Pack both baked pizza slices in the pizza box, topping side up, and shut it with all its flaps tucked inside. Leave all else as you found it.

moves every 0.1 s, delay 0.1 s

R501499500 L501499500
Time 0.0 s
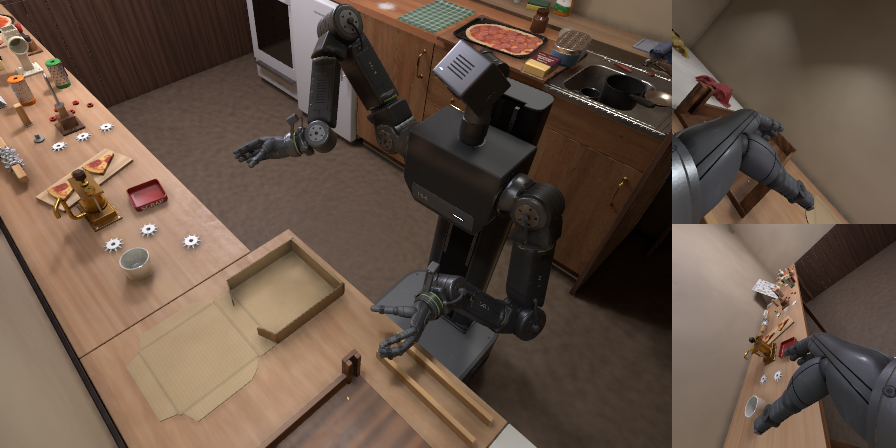C547 R444682480421520443448527581080t513490603i518589604m503590605r489590602l476588586e506627544 L524705372401498489489515598080t513510603i518411604m503411605r489410602l476412586e621758410

Lm500501500
Li498500500m500516499r500509501l500502501
Li497500500m500537488r500536496l502520506
Li496500500m501548468r502554473l505545497
Li497500500m502537463r502546457l506552474
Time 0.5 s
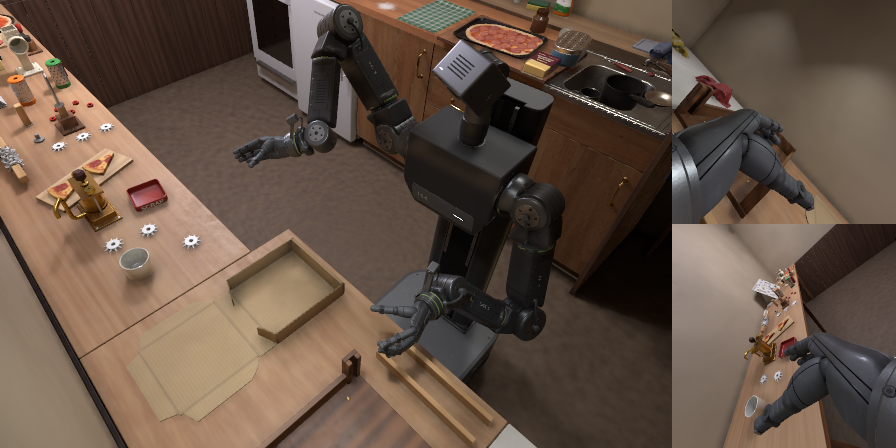C547 R444682480421520443448527581080t513490603i518589604m503590605r489590602l476588586e506627544 L523705372401498489489515598069t513510603i515411604m504446594r489444598l478432591e621758410

Li498500500m502517472r502522461l504535460
Lr501504479
Lm500502494l500501486
Lm500500496r500500498l501500498
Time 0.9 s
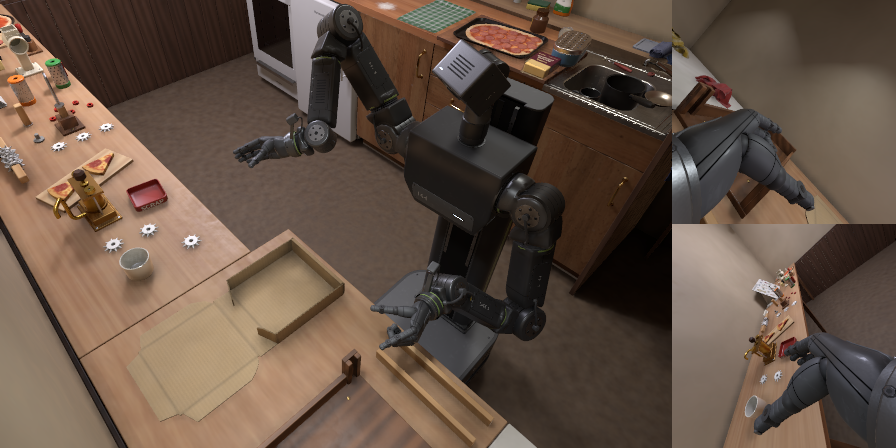C547 R444682480421520443448527581080t513490603i518589604m503590605r489590602l476588586e506627544 L523705372401498489489515598060t513511603i513411604m505463566r492467559l482468552e621758410

Rm500499500 Lr500500497l500499498
Ri498500500m500484499r500491501l500498501 Lr500500498l501500498
Ri496500500m500463488r500464495l502480506 Lm500500499r500500498
Ri496500500m501452468r502446473l505455497 Ll500500499
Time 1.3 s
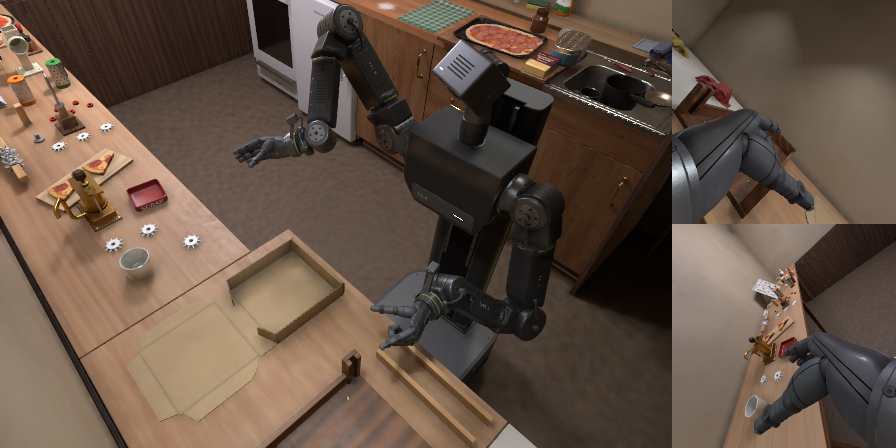C547 R444682480421520443448527581078t513490603i516589604m503573604r489578603l477583588e506627544 L523705372401498489489515598061t513511603i513411604m505463563r492467557l483468551e621758410

Ri497500500m502463463r502455456l506448474
Rm502483472l504465460
hold
Rm500498494l500499486
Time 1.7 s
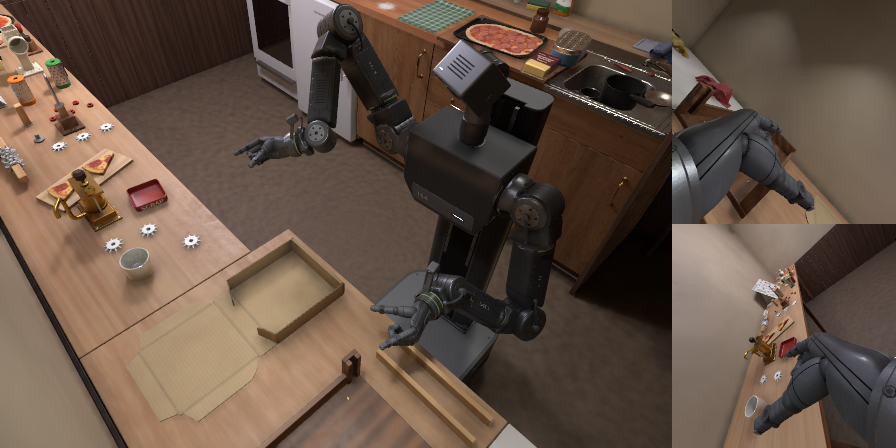C547 R444682480421520443448527581060t513489603i513589604m505537567r491533560l482532555e506627544 L523705372401498489489515598061t513511603i513411604m505463562r492467556l482467550e621758410

Rm500500496r500500498l501500498
R501497501r500500498l500500498 L501498501
R501492501l501500498e500493500 L501493501e500493500
R501485501m500500499r500500498e499485499 L501485501e500485501
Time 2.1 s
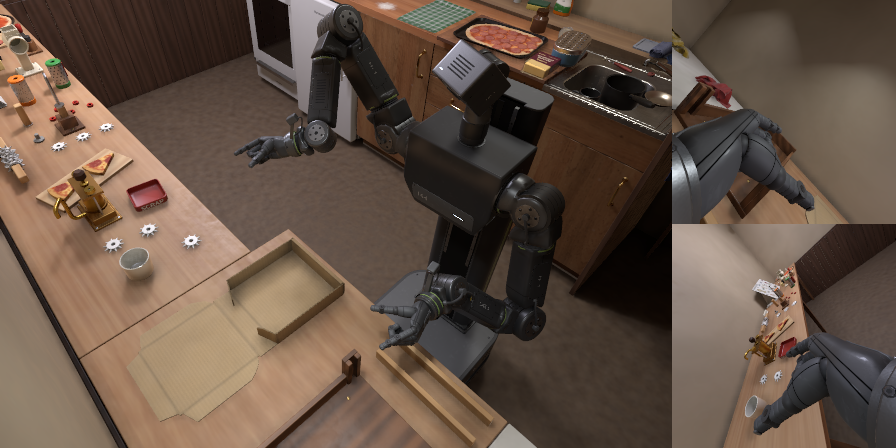C547 R444681480421520443448527581061t513489603i513589604m505537563r491533558l482532551e506627544 L523705372401498489489515598061t513511603i513411604m505463562r492467556l482467550e621758410

R502477500l500501499e499477499 L501477500e500477500
R502469500e501473500 L502469500e498473498
R502466500r500501499e503471502 L502466500e497471497
R501466500e502471501 L502467500e498471497
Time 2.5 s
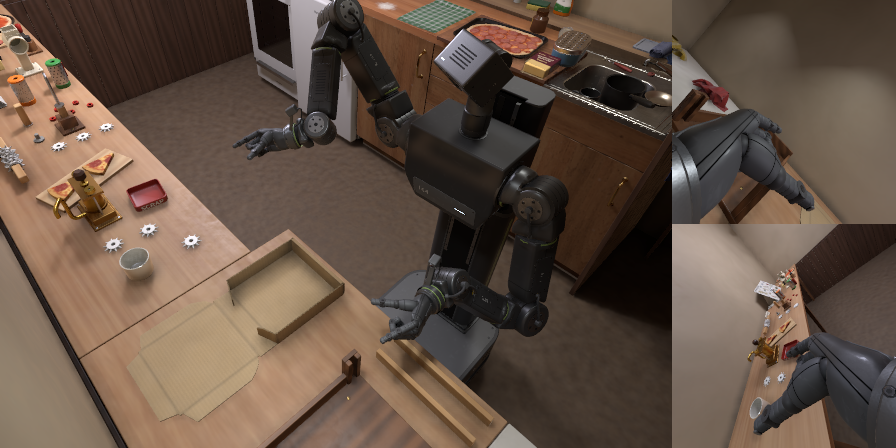C547 R444673480421520443448527581061t513489603i513589604m505537562r491533557l482533550e506619544 L524696372401498489489515598061t513511603i513411604m505463562r492467556l482467550e621750410

R501469501e501471500 L501469500e499471499
R501470500e500471499 L501470500e500471500
R501471500e499471499 L501471500e500471500
R502471500e499471499 L501471501e500471500
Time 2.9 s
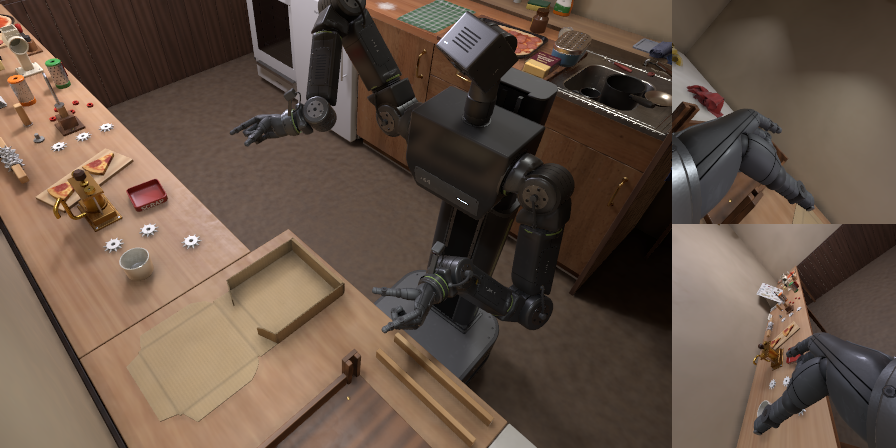C547 R444665480421520443448527581061t513489603i513589604m505537562r491534556l482533550e507613545 L524688372401498489489515598061t513511603i513411604m505463562r492467556l482467550e620743409

R502470501e499471500 L501471501e500471500
R502470501e499471500 L501470501e500471500
R501470501e499471499 L501470500e500471500
R501471500e499471499 L501470500e500471500
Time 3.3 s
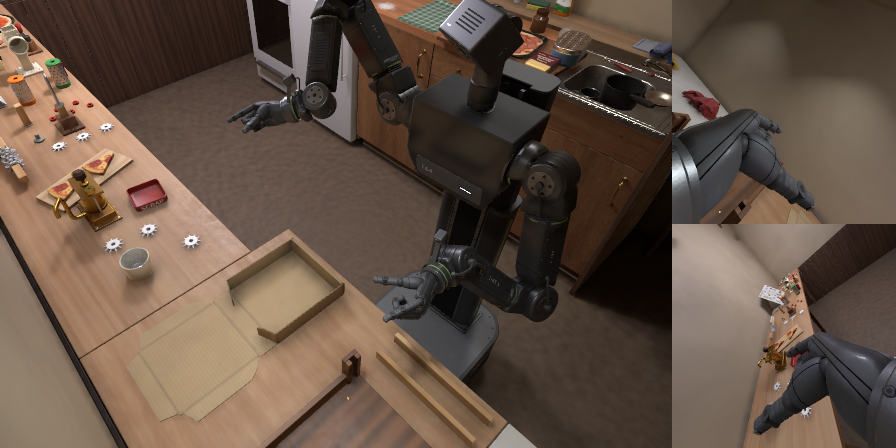C547 R444654480421520443448527581061t513489603i513589604m505537562r491534556l482533550e507601545 L523678372401498489489515598061t513511603i513411604m505463562r492467556l482467550e620732409

R501472500e498471498 L501473500e501472501
R501477500e495473496 L501477500e504473504
R501484500e495480497 L501485501e504480504
Le502489503
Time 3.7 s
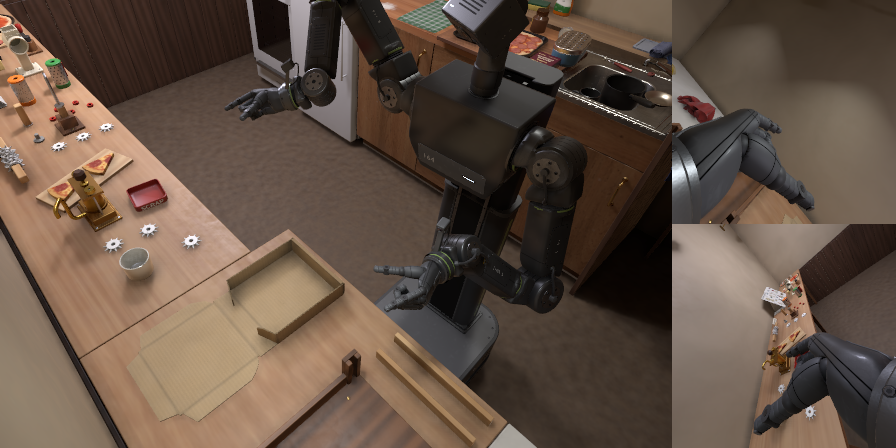C547 R444647480421520443448527581061t513489603i513589604m505537562r491534556l482533550e506593544 L523670372401498489489515598061t513511603i513411604m505463562r492467556l482467550e621723410

hold
L501498500
hold
hold
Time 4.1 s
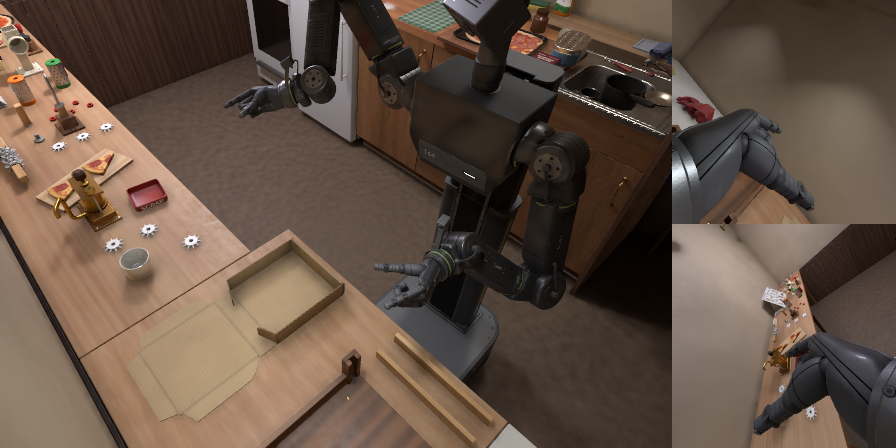C547 R444646480421520443448527581061t513489603i513589604m505537562r491534556l482533550e505592544 L523670372401498489489515598061t513511603i513411604m505463562r492467556l482467550e621722411

R502499500499500499500 L502499500i500501500
R505503496495501490500t500503501i500497501r500500499 L504502499498501501500t500497501i500503501r500500499
R508508491489502479500t500510503i500491503m500500499r500500498l500500499 L506505497496503503500t500490503i500509503m500500499r500499498l500500499
R511513485482504468500t500504501i500497501m500499500r500500499l500499500 L508508495494505504500t500496501i500502501m500500501r500500499l501500500
R513516481477505460500t500512503i500488503m500500499r500500499l500500499 L510510494493506504500t500493502i500511502m500500499r500500499
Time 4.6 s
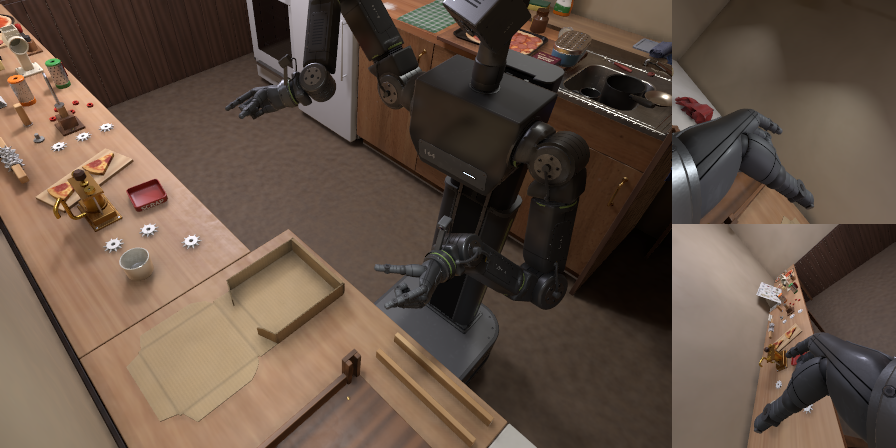C547 R445648478423527442453538580053t513494605i513584606m505537562r491534555l482533550e505593546 L524670372400497491490517598053t513506605i513416606m505463562r492466555l482467550e625722411

R515518479472506456500t500500499i500500499m500500501r500500501l500500501 L510511494492507504500t500500499i500500499m500500501r500500501l500500501
R515519478468506455500t500504501i500496501m500501500l501500500 L510511494491507503500t500494501i500505501m500500499r500499500l500499500
R515520478464509455500t500514501i500487501m500500498r500500499l501500499 L510511494490506501500t500482501i500514501m500500498r500499498l500500498
R515520479461511455500t500500499i500502499m500500501r500500501l501500500 L510510494490505499500t500499499i500502499m500500501r500500501l501500500
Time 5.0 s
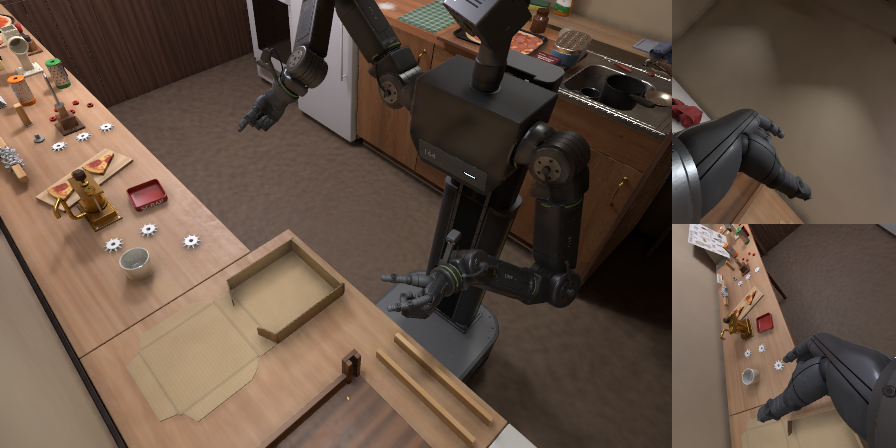C547 R450655472435542437485574565046t513499606i513578607m505537562r492534555l482533550e500601552 L527674370400492498497526597046t513501605i513421606m505463562r492466555l482467550e633721411

R515521479458513455500m500500501r500500501 L510511494490503496500t500501499m500500501r500501501l500500501
R515521479456515455500t500493498i500507498r500500501l500500501 L511510494490503493500t500505498i500494498l500500501
R515522479454518455500t500499499i500501499 L511510494488503488500t500501500i499500500
R516523479453521456500t500503499i500498499e484581526 L510509494486504485500t500490500i500511500m500500498r500499498l500500499
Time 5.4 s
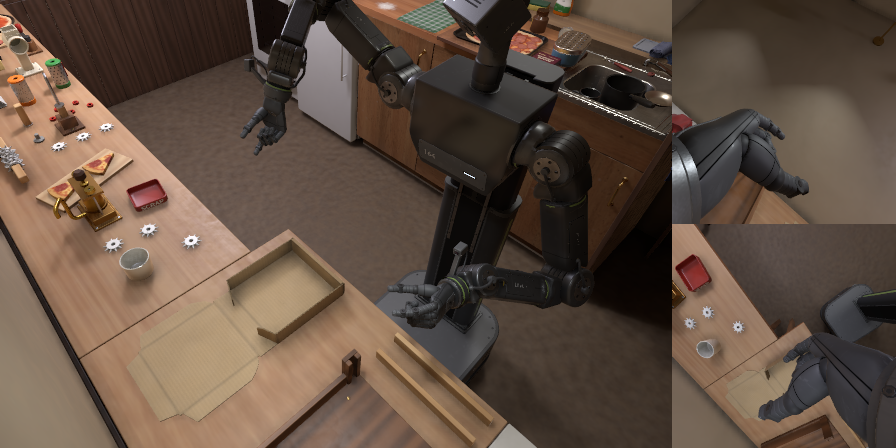C547 R454661465446541427534591525045t513500605i513579606m505537563r492534556l482533550e491621561 L530677368400497503502536593042t513498605i513423605m505463562r492467556l482467550e640718408

R517523477454524456500t500504500i500497500e494564523 L510508493484504482500t500499500i500503500m500501500r500499500l500501500
R520523475454525455500t500504500i500496500e502539516 L510508493482505480500t500498500i500503500m500500501l500500501
R520522474455526455500t500505500i500495500 L511508493481505479500t500499500i500499500m500500501r500500501l500500501
R519522476455529454500 L511508493480505479500i500504500
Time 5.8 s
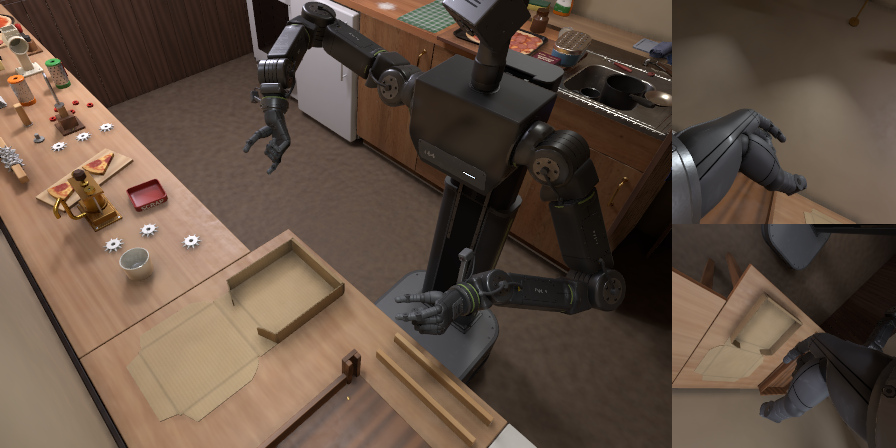C547 R459668458444530423573562471039t513504605i513575606m505537563r492534556l482533550e490636567 L532681367402518507515550585035t513495605i513429606m505464562r492466555l482467550e650706395

R517521478458532453500t500503500i500496500 L510508494479505478500
R515521480462533451500t500503500i500496500 L509507495478505477500t500498500i500504500e520439463
R515520480465534449500t500504500i500495500 L509508496478505476500i500504500e516437466
R515520479468533447500i500496500 L509508495477504476500t500495500i500505500e512438470
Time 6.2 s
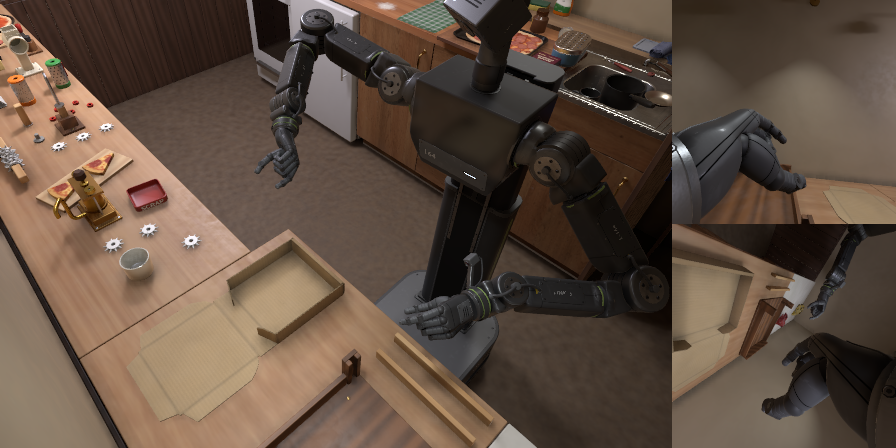C547 R464675450434529431572499431032t513508604i513570606m505537563r492534556l482533550e488643566 L535684365409542505533562571031t513492605i513433606m505463562r492466556l482467551e657688384

R514520479473533445500t500504500i500495500 L509508495477504476500t500498500i500503500l500500499
R513519479477531442500t500504500i500495500 L509508495476504475500t501490499i501511498m500500498r500500498l500500498
R512520480484527439500t500504500i500495500 L510508495476503474500t500499500i500503500m499500500r500501500l501500500
R512520480489522438500t500504500i500495500 L510508496476502473500t500495500i500504500m500500501
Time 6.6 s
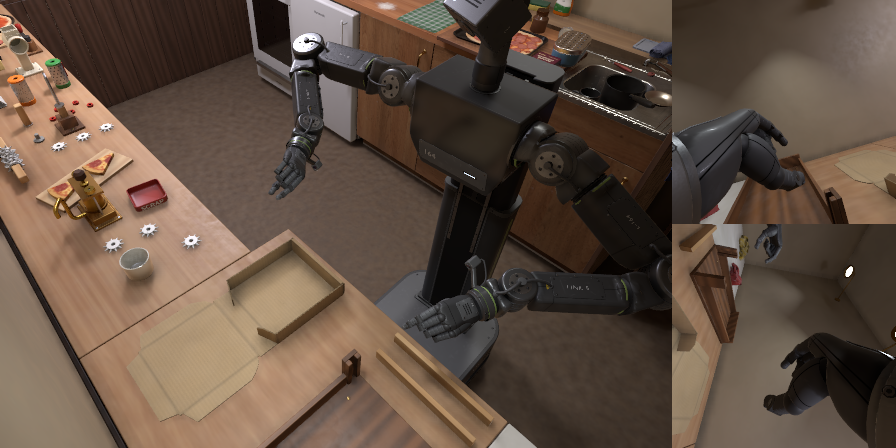C547 R468681443436551443527445421025t513513604i513564606m505537563r492534556l482533550e484662560 L538688363424565495553566553021t513486605i513441605m505463562r492466555l482467549e659672377

R512518480494516441500t500504500i500495500 L509508496478502474500t499496500m500500501r500500501l500500501
R511515482496512448500t500504500 L507508497481501477500
R509510487498507463500t499504500i499497500 L505505499486501484500t500497499i500502499
Rt499504500 L503503500492501490500t501490498i501510498m500500498r500500498l500500498
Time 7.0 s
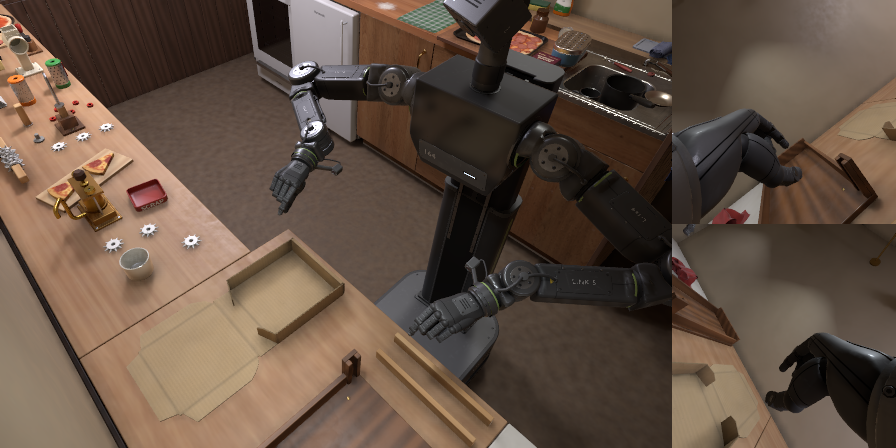C547 R472688437467578448474439425018t513517604i513559606m505537563r492534556l482533550e481673552 L541691361443580479571560537016t512482605i513442605m505464562r492466556l482467550e658667375

Rt500507499i500491498m500500499r500500499l500500499 Lt500498500i499500500m500499500r499500500l501500500
Rt500501500i500499500m500499500l501500500 Lt500495499i500504499m500500499r500500499l501500500
Rt500501500i500501500l501500500 Lt499502501i499495501m500500501r500500501l500500501
Rl500500501
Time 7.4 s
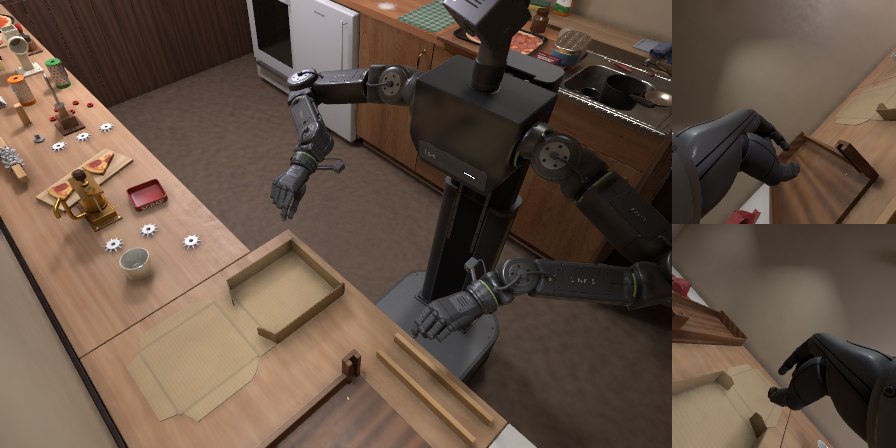C547 R474689436476582448465442426011t513522604i513554605m505536562r492534555l482533550e481674551 L542692361448582476575557534009t513477604i513446604m505463562r492466555l482467550e657666374

hold
L501499501t500501500
R500499502m500501500
L502498502
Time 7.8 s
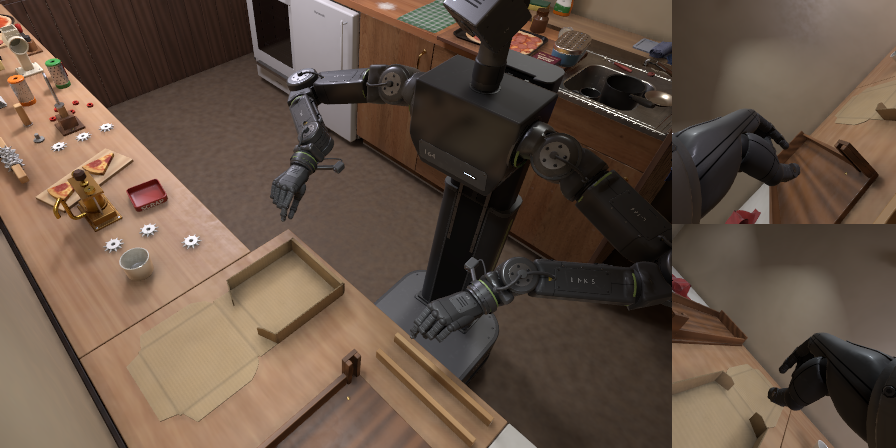C547 R474689436476582448465442426013t512521604i513557605m505536563r492534555l482533551e481674551 L542692361448582476575557534013t512479604i513443605m505463562r492466555l482467550e657666374

R501499502
hold
hold
hold
B500499500
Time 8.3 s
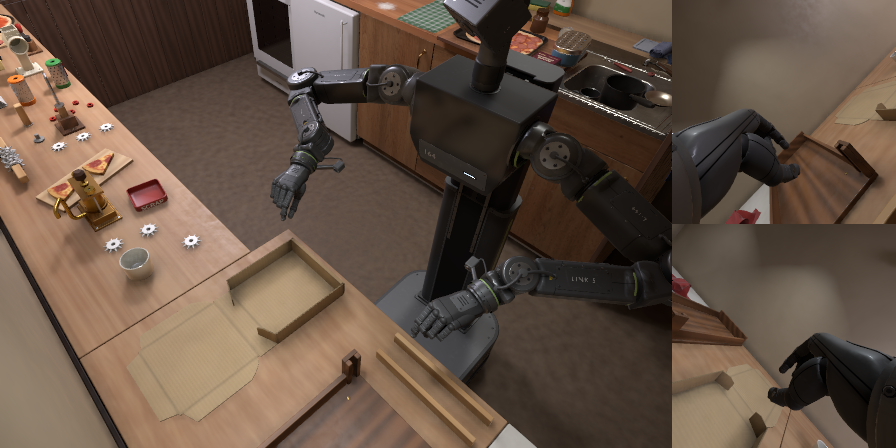C547 R474689437476582448465442426013t512521604i513558605m505537563r492534555l482533551e481674551 L542691361448582476575557534013t512479604i513443605m505463562r492466555l482467550e657666374

B500496501
B499492501
B498487502
B498482502
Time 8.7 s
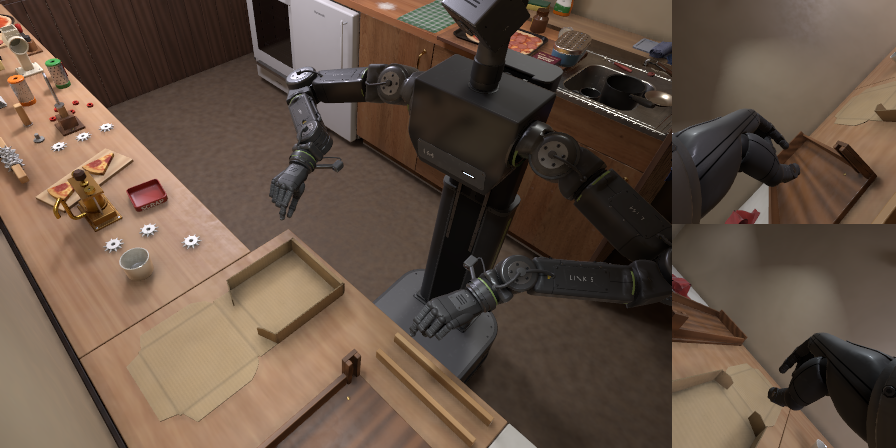C547 R472689438476582448466443426013t512521604i513558605m505537563r492534555l482533551e479674553 L541692363448582476574557534013t512479604i513443605m505463562r492466555l482467550e656666377

B498477503
B497473504
B497469505
B497465505
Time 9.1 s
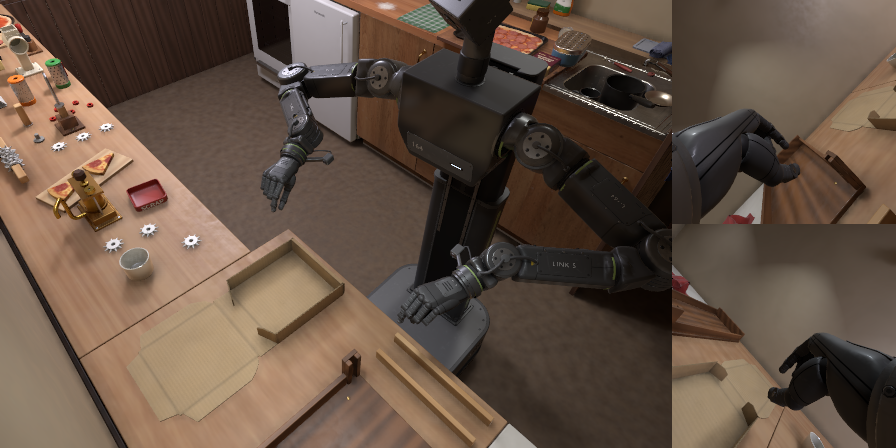C547 R465689446476582448467442425013t512521604i513558605m505537563r492534555l482533551e471674561 L535691371448582475574557535013t512479604i513443605m505463562r492466555l482467550e650666386

B496461505
B495457506
B495454506
B495450507
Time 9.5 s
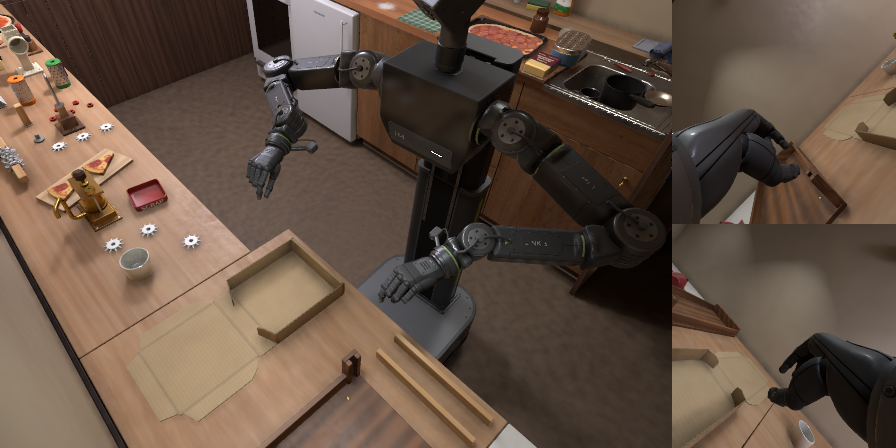C547 R455689458477582447468442425013t512521604i513558605m505537563r492534555l482533551e458674573 L525691384449582474573557537013t512479604i513443605m505463562r492466555l482467550e640666402

B495447507
B495443508
B494441508
B494438509
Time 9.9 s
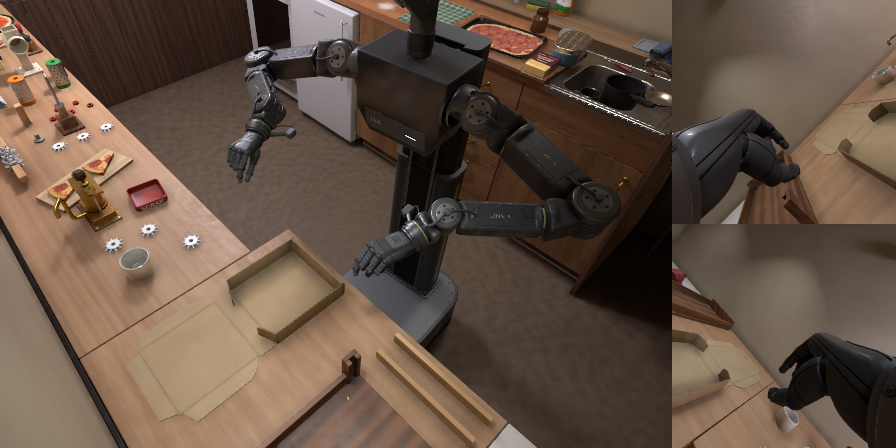C547 R440689473478582447470442424013t512521604i513558605m505537563r492534555l482533551e441674588 L512692401449582473573557538013t512479604i513443605m505463562r492466555l482467550e627666421

B494436509
B493433509
B493431509
B493430510
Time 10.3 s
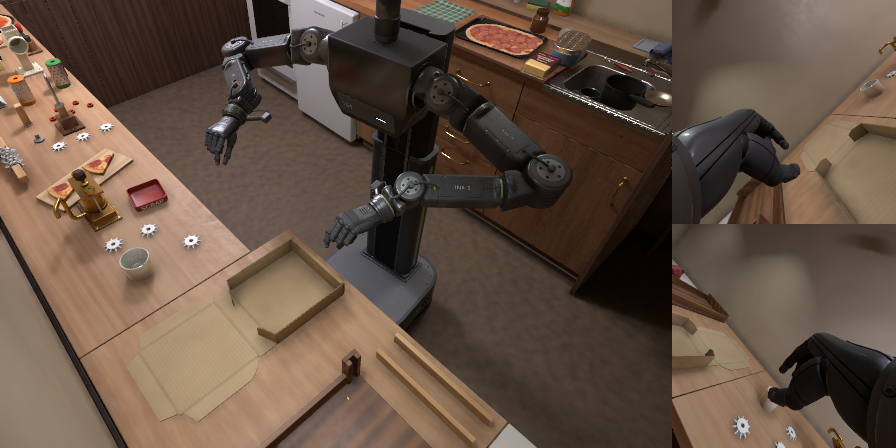C547 R422689491480582446472442423013t512521604i513558605m505537563r492534555l482533551e420674606 L496691422450582472571557540013t512479604i513443605m505463562r492466555l482467550e610666445

B493428510
B493427510
B493426510
B493426510
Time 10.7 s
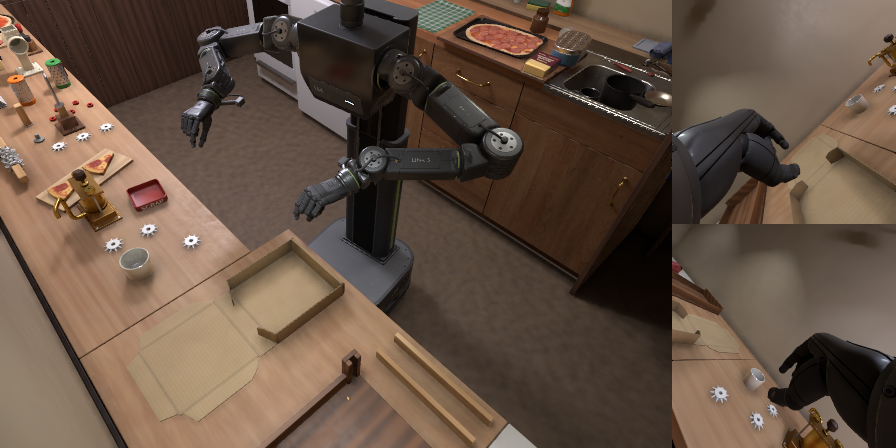C547 R402689511482582445474442422013t512521604i513558605m505537563r492534555l482533551e397674625 L478691443451582470570557542013t512479604i513443605m505463562r492466555l482467550e592666469

B493426510
B493426511
B493426511
B493426510
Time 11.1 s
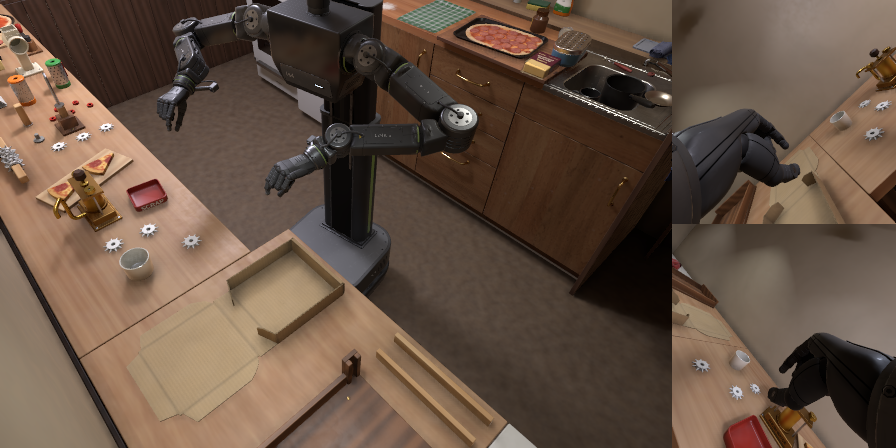C547 R384689527483582445476442422013t512521604i513558605m505537563r492534555l482533551e378674639 L462691462452582469569557544013t512479604i513443605m505463562r492466555l482467550e577666488

B493427510
B493428510
B493430510
B493431509
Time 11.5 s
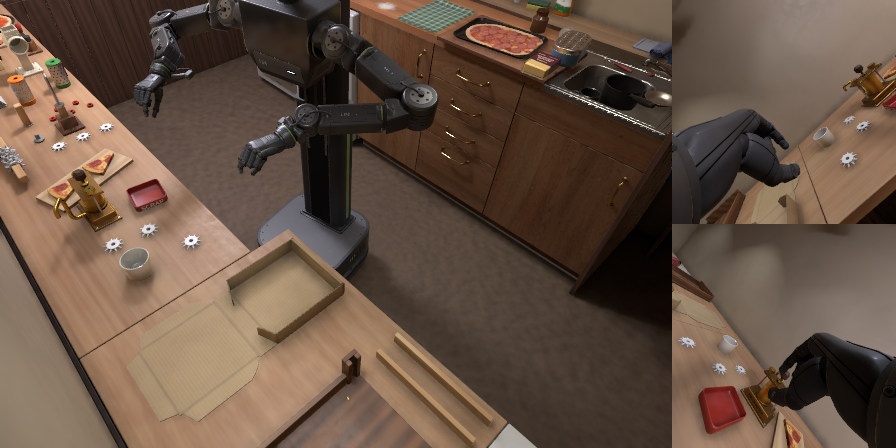C547 R360689547485582444479442421013t512521604i513558605m505537563r492534555l482533551e347674661 L440691484453582467568557547013t512479604i513443605m505463562r492466555l482467550e552666518

B493433509
B493435509
B494438509
B494441508
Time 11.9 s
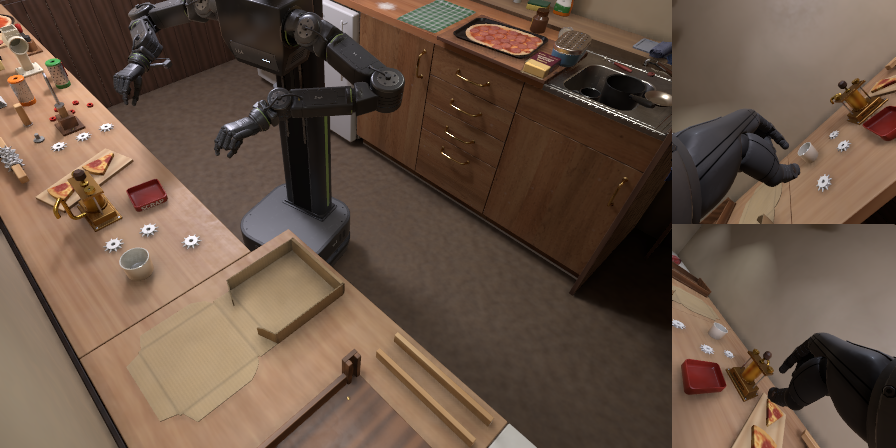C547 R340689563487582444481442421013t512521604i513558605m505537563r492534555l482533551e325674676 L422691502454582466566557548013t512479604i513443605m505463562r492466555l482467550e533666538

B495444508
B495447507
B495450507
B495453506
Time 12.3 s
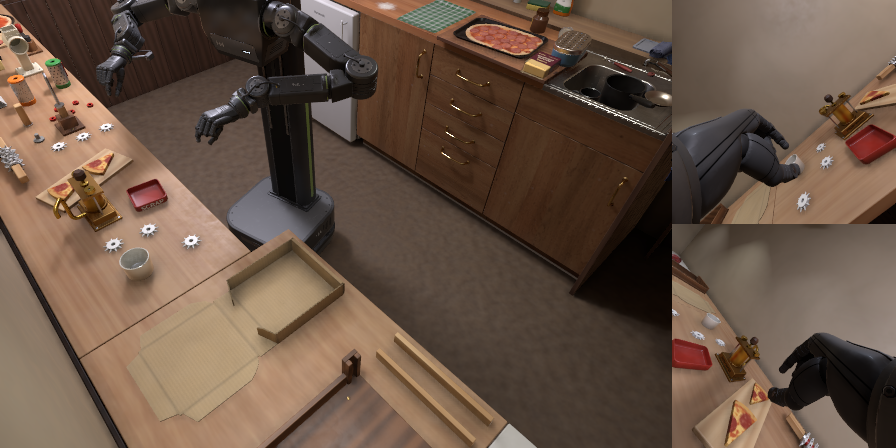C547 R324689575488582444483442420013t512521604i513558605m505537563r492534555l482533551e306674688 L407691516455582465565557550013t512479604i513443605m505463562r492466555l482467550e517666555

B496457506
B496461505
B496465505
L502500500500500501500 B497469505
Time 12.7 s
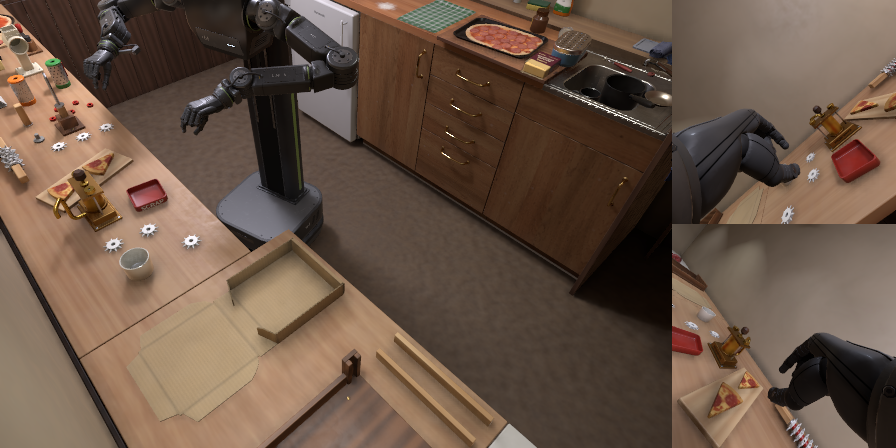C547 R313689583489582444484442420013t512521604i513558605m505537563r492534555l482533551e295674695 L397691526455582464565557551013t512479604i513443605m505463562r492466555l482467550e508666564

B498473504
B498478503
B498482502
B498487502
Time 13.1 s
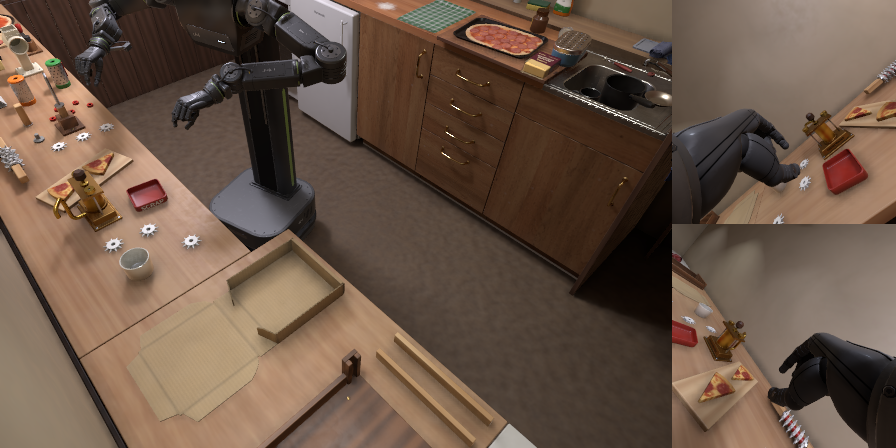C547 R304689589489582443485442420013t512521604i513558605m505537563r492534555l482533551e283674702 L389691533455582464564558551013t512479604i513443605m505463562r492466555l482467550e498666574

B499491501
hold
B502493501
B507482503
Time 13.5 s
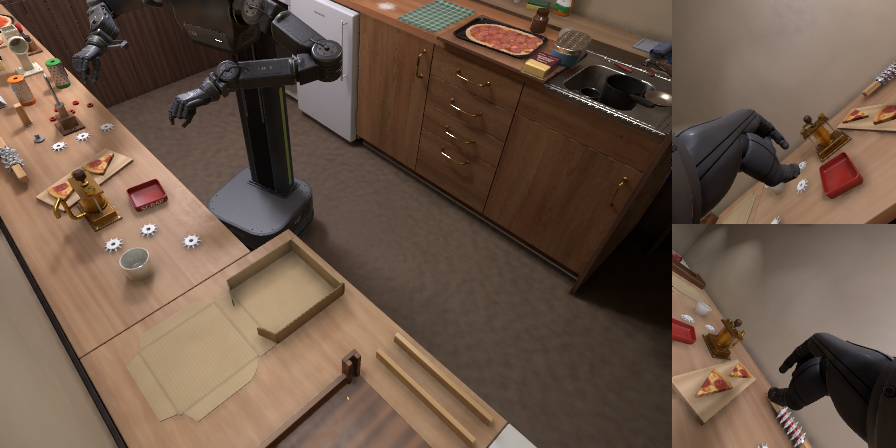C547 R303689590489582443485442420013t512521604i513558605m505537563r492534555l482533551e281674703 L387691534455582464563558552013t512479604i513443605m505463562r492466555l482467550e496666576

B513468505
B518457506
B519452507
B518455507
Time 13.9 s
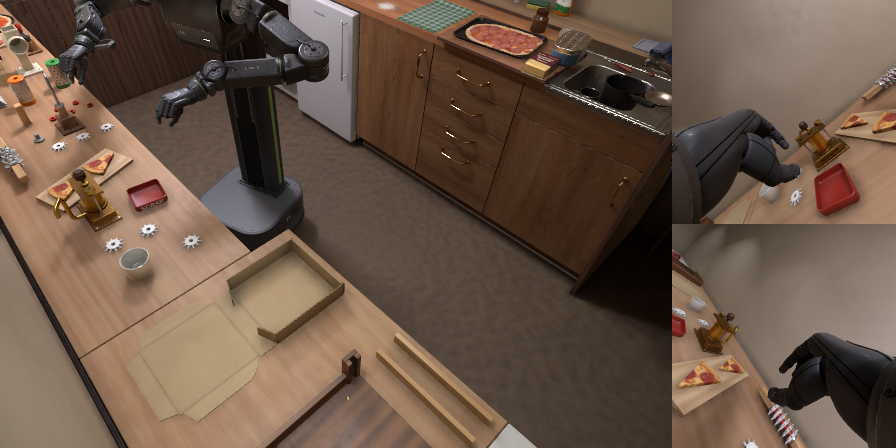C547 R289689591490582443486442419013t512521604i513558605m505537563r492534555l482533551e268674704 L374691536455582463562558553013t512479604i513443605m505463562r492466555l482467550e484666578

B514465505
B509480503
hold
hold
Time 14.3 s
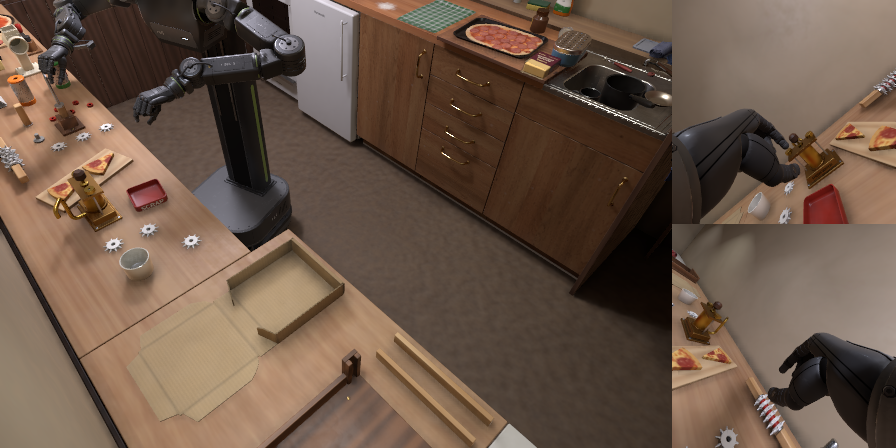C547 R275689592491582443487442419013t512521604i513558605m505537563r492534555l482533551e251674703 L361691538456582463562557553013t512479604i513442605m505463562r492466555l482467550e470665583

hold
hold
hold
hold
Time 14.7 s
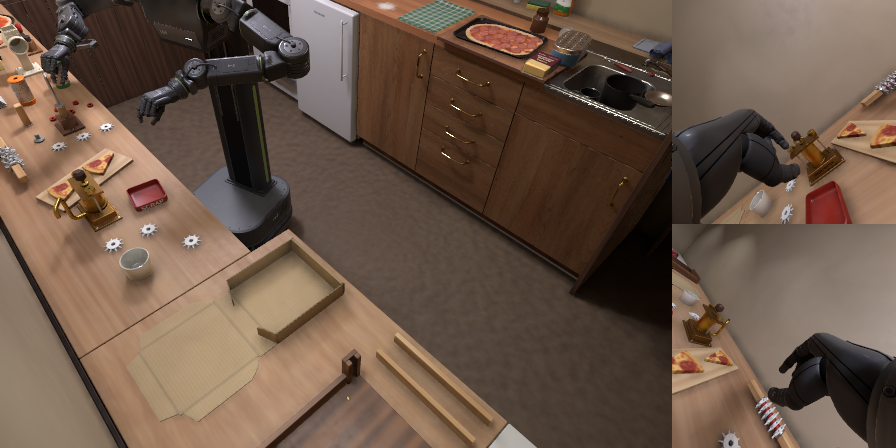C547 R276689591491582443487442419013t512521604i513558605m505537563r492534555l482533551e252674704 L363691538456582463562558553013t512479604i513442605m505463562r492466555l482467550e470666582

hold
hold
L485502504500498500500
L466505508500496500500
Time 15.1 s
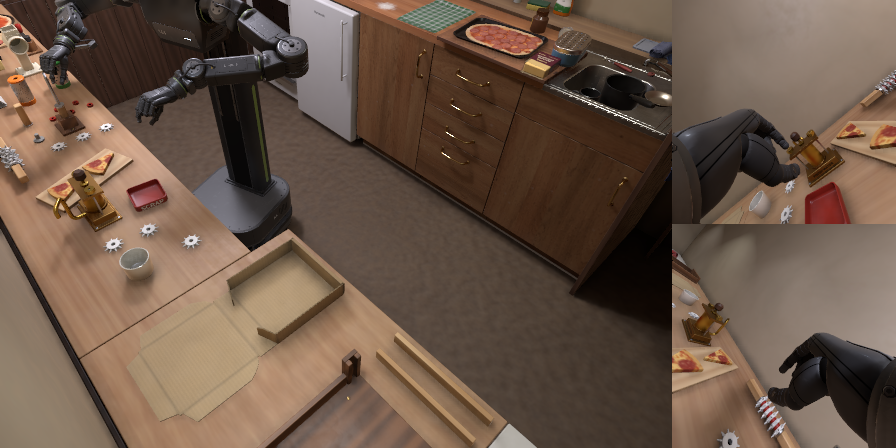C547 R276689591491582443487442419013t512521604i513558605m505537563r492534555l482533551e252674704 L362692538456582462562558554013t512479604i513442605m505463562r492466555l482467550e469667582

L447508511501494499500
L436511513501493499500
L432514515501493499500e422553478
L431519517501493499500e418548485
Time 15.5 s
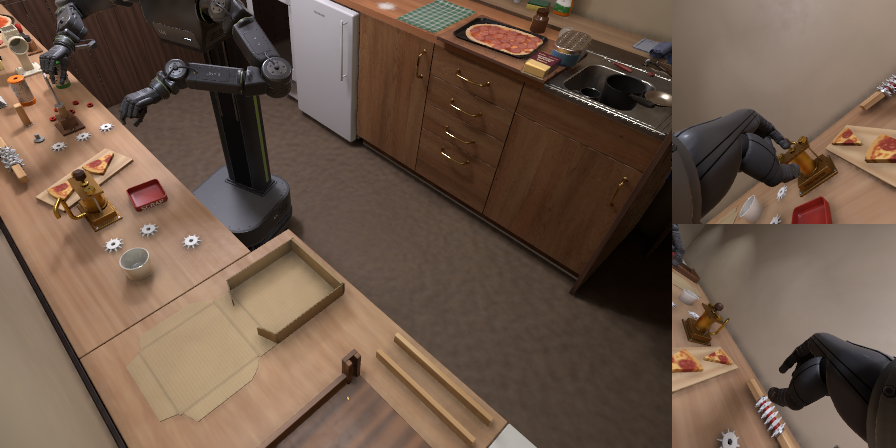C547 R276689591491582443487443419013t512521604i513558605m505537563r492534555l482533551e252674704 L347694540459582461559557558013t512479604i513442605m505463562r492466555l482467550e457679576

L433526517500493499500e420543493
L437533516500493499500
L441541514500493499500
L447547513501494499500
